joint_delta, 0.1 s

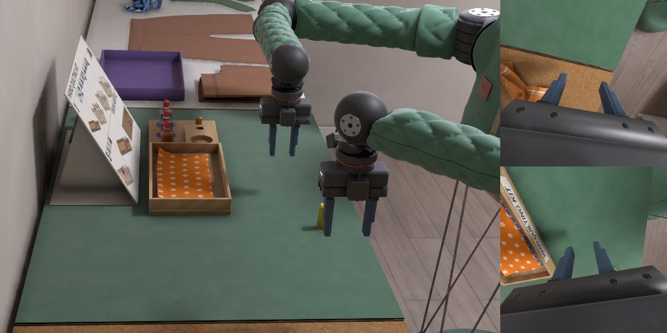R joints 86 37 -85 120 89 -94 -1, 635 -51 113, 0 0 -100, -99 12 0, 35. L joints 100 73 -93 118 -85 94 -52, 649 430 181, 0 0 -100, -99 11 0, 59. Torso joints 569. Camera 1134 1622 891, -22 -88 -43, -97 22 6

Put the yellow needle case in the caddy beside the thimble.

R498457502497499497539500
